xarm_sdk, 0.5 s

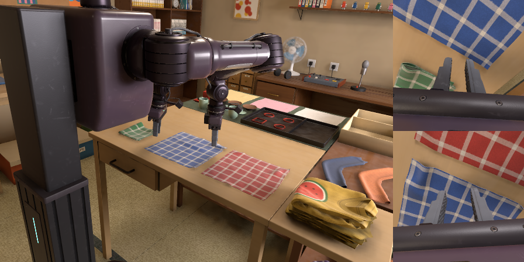R 504 -93 845, 4 -3 -100, -87 -49 -2, 36. L 408 143 839, 3 11 -99, -89 -45 -8, 20. Base. Camera -388 -655 1332, 74 55 -39, 61 -79 6
right.set_servo_cartesian([504.1, -92.9, 845.3, -178.9, -2.3, -60.4])
right.set_gripper_position(279)
left.set_servo_cartesian([407.9, 142.9, 839.3, -175.6, 4.6, -62.7])
left.set_gripper_position(153)
base.move(0.0, 0.0, 0.0)

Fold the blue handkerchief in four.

right.set_servo_cartesian([519.3, -69.7, 838.7, -178.5, -3.2, -48.0])
left.set_servo_cartesian([401.0, 126.8, 841.5, -179.3, 3.9, -82.9])
left.set_gripper_position(233)
base.move(0.0, -0.1, 0.0)
